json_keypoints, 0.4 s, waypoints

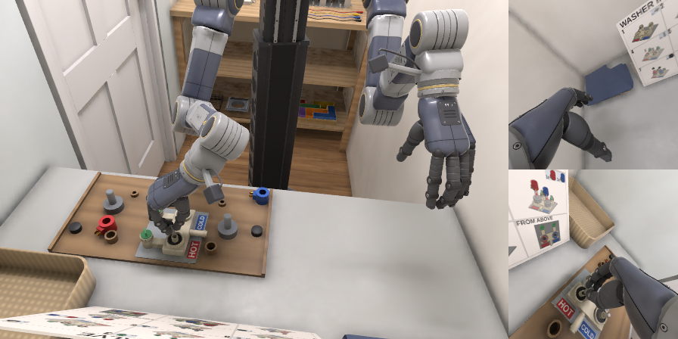R 489 -355 85, 0 0 -100, 0 -100 0, 0, tips 15 40 124, 24 55 126, 6 53 125, -10 41 58, -22 41 53. L 582 81 257, 2 -1 -100, -100 2 -2, 96, tips 15 12 123, 21 -106 124, 4 -106 125, -13 -107 122, -28 -104 102. Base. Camera 965 -286 657, -73 15 -67, 17 99 4
{"right": {"points": [489.0, -355.0, 204.6, 489.2, -344.6, 84.6, 489.1, -364.6, 84.5], "thumb": [15.4, 39.7, 124.1], "index": [23.8, 55.1, 125.7], "middle": [6.0, 52.6, 125.0], "ring": [-10.3, 41.2, 58.4], "little": [-21.8, 40.5, 52.9]}, "left": {"points": [580.0, 82.6, 376.6, 523.9, 82.1, 255.7, 639.8, 79.5, 257.5], "thumb": [15.0, 12.0, 123.1], "index": [21.1, -105.7, 124.2], "middle": [4.0, -106.2, 125.3], "ring": [-12.6, -106.9, 121.5], "little": [-28.2, -104.4, 102.2]}, "base": [0.0, 0.0, 0.000]}

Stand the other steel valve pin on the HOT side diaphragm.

{"right": {"points": [490.7, -346.2, 201.9, 489.9, -343.0, 81.5, 489.9, -363.0, 82.7], "thumb": [15.9, 45.7, 122.2], "index": [22.8, 51.7, 124.2], "middle": [5.9, 50.0, 123.9], "ring": [-10.4, 41.4, 58.3], "little": [-21.5, 40.5, 52.8]}, "left": {"points": [580.2, 82.6, 376.5, 524.0, 82.2, 255.7, 640.0, 79.5, 257.4]}, "base": [-0.1, -0.1, 0.000]}
